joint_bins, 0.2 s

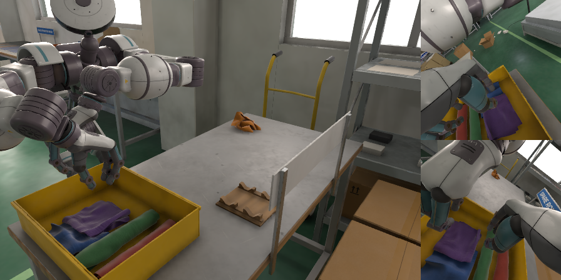R joints 114 60 -73 82 120 -89 -66, 737 -378 1032, -4 0 -100, 0 100 0, 22, tips 22 37 153, 30 79 154, 6 80 155. L joints 122 0 -83 87 91 -60 -4, 606 -377 1032, 3 0 -100, 0 100 0, 22, tips 21 -37 153, 30 -79 155, 6 -79 154. Torso joints 388. Base. Camera 1392 -728 1465, -57 71 -42, 78 63 1

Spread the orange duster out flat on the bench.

128 128 128 127 128 128 127 48 128 128 128 128 128 128 128 128 128 128 128 128 127 128 128 127 47 128 128 128 128 128 128 128 128 128 128 121 140 128
